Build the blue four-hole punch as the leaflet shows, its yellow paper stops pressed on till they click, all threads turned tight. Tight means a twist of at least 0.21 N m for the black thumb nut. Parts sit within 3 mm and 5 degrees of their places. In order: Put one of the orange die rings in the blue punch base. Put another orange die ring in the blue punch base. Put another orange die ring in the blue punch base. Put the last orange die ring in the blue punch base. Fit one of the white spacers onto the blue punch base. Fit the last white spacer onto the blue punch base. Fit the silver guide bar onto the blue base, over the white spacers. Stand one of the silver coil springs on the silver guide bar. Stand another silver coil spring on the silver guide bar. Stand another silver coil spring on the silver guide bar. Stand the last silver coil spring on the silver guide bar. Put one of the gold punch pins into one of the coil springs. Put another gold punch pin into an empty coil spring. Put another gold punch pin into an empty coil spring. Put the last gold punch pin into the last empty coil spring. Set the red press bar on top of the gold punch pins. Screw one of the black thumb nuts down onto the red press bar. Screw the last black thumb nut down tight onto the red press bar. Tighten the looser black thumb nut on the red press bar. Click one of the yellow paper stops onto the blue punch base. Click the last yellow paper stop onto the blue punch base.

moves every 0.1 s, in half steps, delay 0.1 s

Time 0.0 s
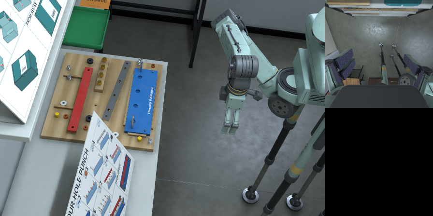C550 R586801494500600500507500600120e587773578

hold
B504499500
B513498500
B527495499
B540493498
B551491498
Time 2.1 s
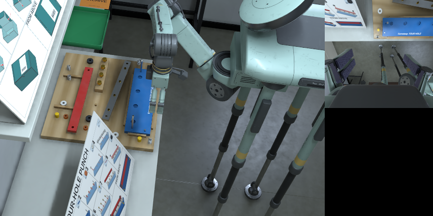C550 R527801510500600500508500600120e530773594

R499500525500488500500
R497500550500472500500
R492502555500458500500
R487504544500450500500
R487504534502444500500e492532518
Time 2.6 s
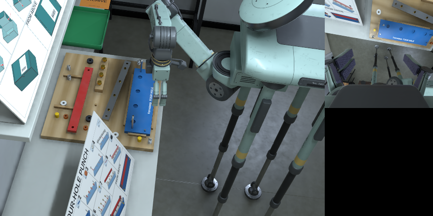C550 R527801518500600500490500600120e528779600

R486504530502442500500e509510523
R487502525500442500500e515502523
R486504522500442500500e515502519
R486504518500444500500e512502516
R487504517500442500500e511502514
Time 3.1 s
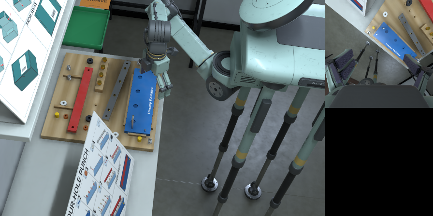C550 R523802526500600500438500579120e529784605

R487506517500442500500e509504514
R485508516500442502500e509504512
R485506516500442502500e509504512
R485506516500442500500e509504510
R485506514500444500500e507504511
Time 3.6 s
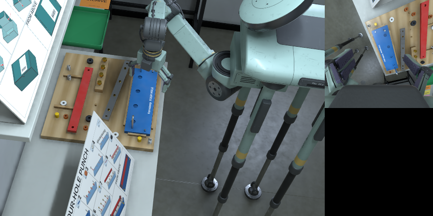C550 R519803531500600500407500536120e532786609

R485508514500444500500e506504509
R487510513500442500500e506506509
R485510514500442500500e504508509
R484508512500442502500e504506507
R484510512500442502500e504506507
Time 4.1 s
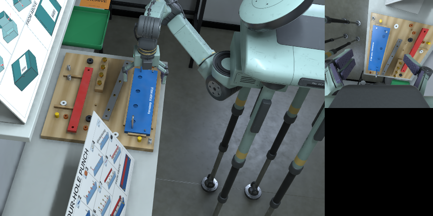C550 R515806534500600500401500485120e533787611

R486510511500442500500e504508507
R484510512500442500500e501508506
R484512512500442500500e509502510
R486512511500442500500e523484513
R486512511500442502500e534470515
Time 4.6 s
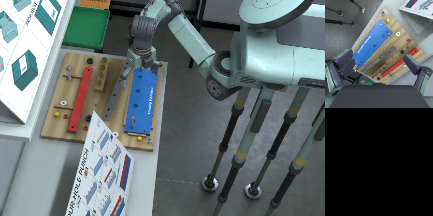C550 R511809537501600500422500437120e534789614

R486512511500442502500e523482511
R486512509500442500500e512496508
R484514510500442500500e503506505
R484512510500444500500e506502507
R486512509500442500500e504504507
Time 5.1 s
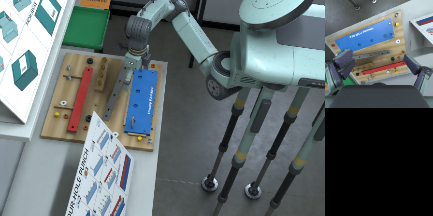C550 R507812540500600500465500406120e539786616

R486514509500442500500e508502506
R486516509500442500500e506504507
R486514509500442502500e499512504
R485514507500442502500e501506506
R485516507500442500500e497512505
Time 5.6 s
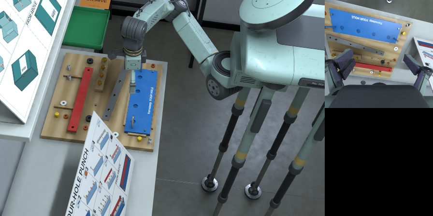C550 R503815542500600500516500401120e540788618

R485514507500442500500e501506504
R487514507500442500500e503506505
R488514509500442500500e497516505
R487516507500442500500e484532504
R485518507500442500500e484534504
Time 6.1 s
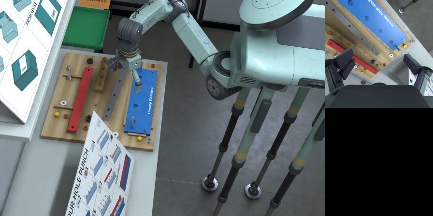C550 R500819544500600500564500423120e539790619

R483520508500442500500e486532503
R487518507500452500500e469564497
R494512501500472500500e465562491
hold
hold
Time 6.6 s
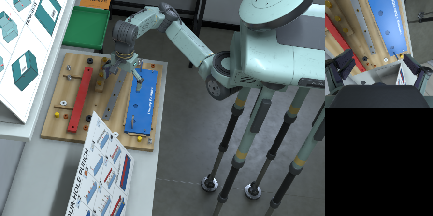C550 R497824546500600500588500453120e533803618

hold
R500500500500500500500
hold
R497500497500502500460
R485502479500512500460e499468488
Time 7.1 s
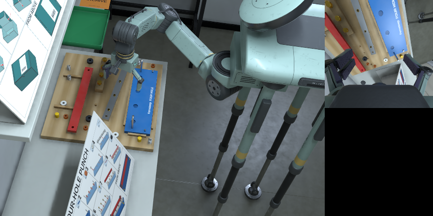C550 R497823546500600500588500453120e532803618

R468506456500528500460e501434475
R459512444500556500460e492432463
R456518442500584502460e482450457
R459522444498598502460e480462455
R461524447498604502460e482464457
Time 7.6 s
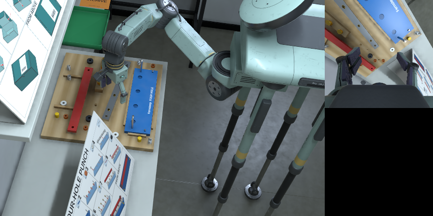C550 R488827534500600501557500418088e530791611

R466528450498602502460e485470460
R465532453498604502460e477490462
R467536454498604500466e469510462
R468540456498604500500e469512462
R468544456500604502500e471512462
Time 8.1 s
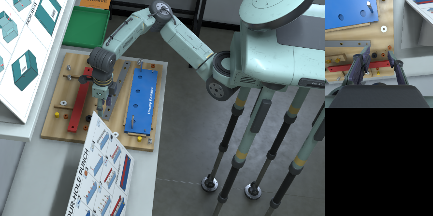C550 R480834522500600500478500402047e524787600

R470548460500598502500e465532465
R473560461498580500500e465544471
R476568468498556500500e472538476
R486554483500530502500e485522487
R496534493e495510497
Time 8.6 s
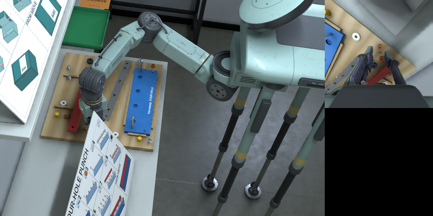C550 R472850511500600500415500448031e516794591

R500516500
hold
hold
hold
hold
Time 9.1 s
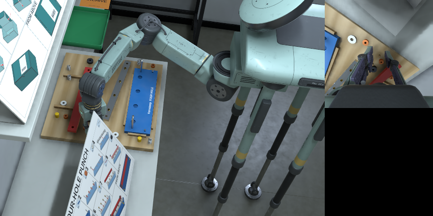C550 R472853511499600500414500449031e515796591

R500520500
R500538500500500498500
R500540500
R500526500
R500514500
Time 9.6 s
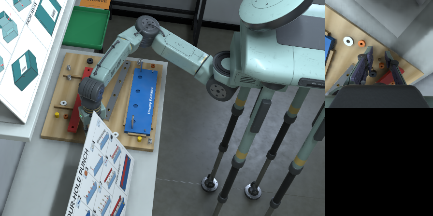C550 R471858511500600500414500449031e514799591

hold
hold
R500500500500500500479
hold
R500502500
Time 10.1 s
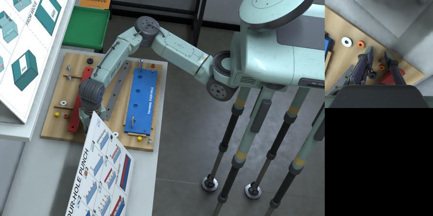C550 R471860511500600500414500449029e514800591

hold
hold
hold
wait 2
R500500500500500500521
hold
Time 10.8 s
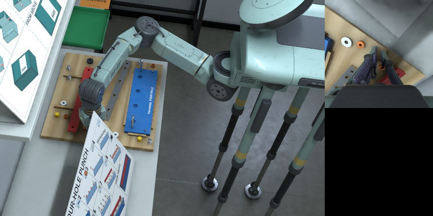C550 R471860511500600500414500449010e514800591

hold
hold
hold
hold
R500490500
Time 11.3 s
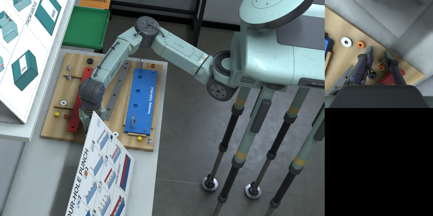C550 R471860511500600500414500449031e514800591

R500474500
R500462500e506478499
R500458500e508474498
R500468500
R500484500
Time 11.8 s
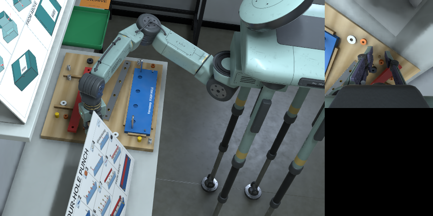C550 R472853511500600500414500449031e515797591

hold
hold
hold
R502476500500518500500
R504452501500538500500
R508444500500566500500
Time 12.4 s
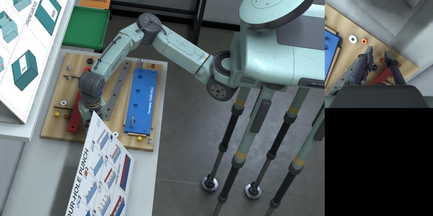C550 R472851511500600500413500450031e515795590

R515454501500590500500e509480502
R525466501500600500500e512480508
R533478501500606500500e509492512
R541488501500606500500e511490514
R541500501500606500500e506506517
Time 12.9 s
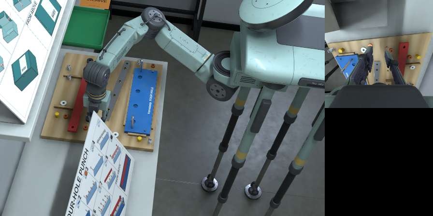C550 R476839512500600500402500518031e518789591

R533516503500604500500e505506515
R523532501500604498500e501516512
R513550501500590498500e494528510
R506560501500574498500
R504552499500544500500
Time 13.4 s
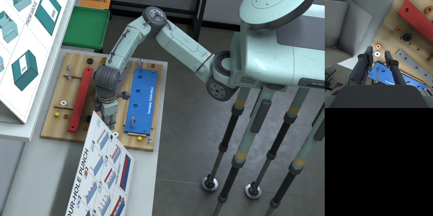C550 R484843512499600500456500590031e519792595

R502534500
R500514500
hold
R500500500
hold
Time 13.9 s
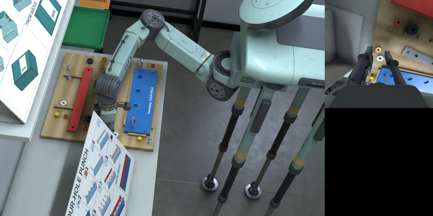C550 R485853512500600500481500598031e518795596

R500504500
R500520500
R498536500
R498538498
R500530498
R502514500
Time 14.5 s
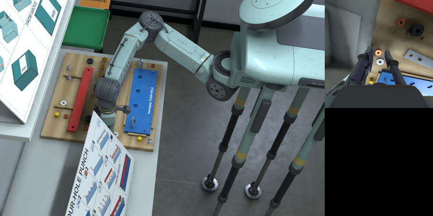C550 R484858512500600500481500598031e517798596

hold
hold
R498500500500500500479
hold
R500502500
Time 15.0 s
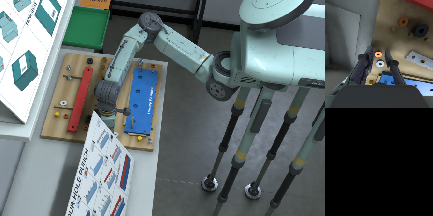C550 R484860512500600500481500598029e517799596

hold
hold
hold
hold
R500500500500502500493
hold
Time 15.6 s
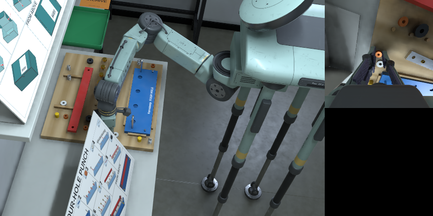C550 R484860512500600500481500598016e517799596

hold
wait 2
R500472500500496500500e506482501
R502442502500490500500e510470500
R507416505500466500500e511470502
R513404511500440500500e512476506
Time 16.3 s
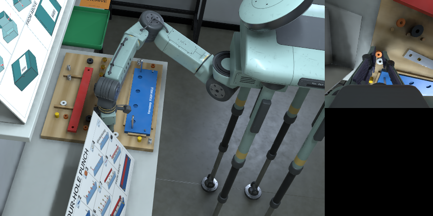C550 R485855512500600500479500598016e518796596

R528406522500420498500e516482515
R544422533500408498500e521494530
R562450546502404500500
R574476555502402500500e529524555
R577496558502412500500e543510562
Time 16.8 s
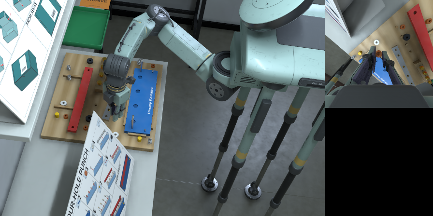C550 R492835517499600499426500568016e523793602

R570510556502426498500e546508559
R549540536502450498500e541500546
R527574521502470498500e526512533
R510590508e508524519
R504588501e497540513
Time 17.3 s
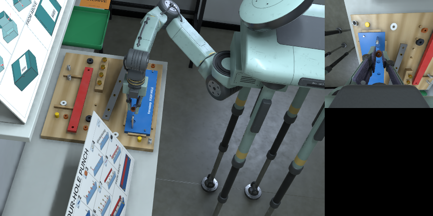C550 R508840530499600500400499509016e532796615

R502564500e496532509
R500536500e500516508
R500516500e499510504
Re500502502
hold
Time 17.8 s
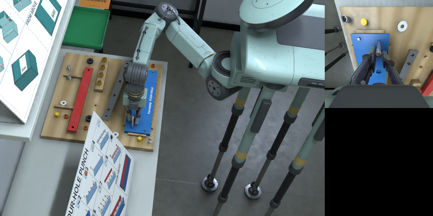C550 R508855530500600500400500508016e532802617

hold
hold
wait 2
R500504500498500500500
R500508500497500503500
hold
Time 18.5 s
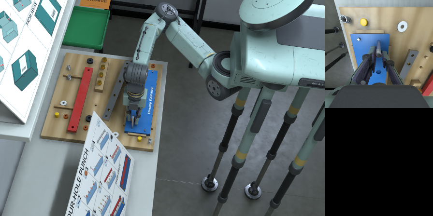C550 R508855530500600500400500508016e532802617

hold
hold
R500504500
R500510500
hold
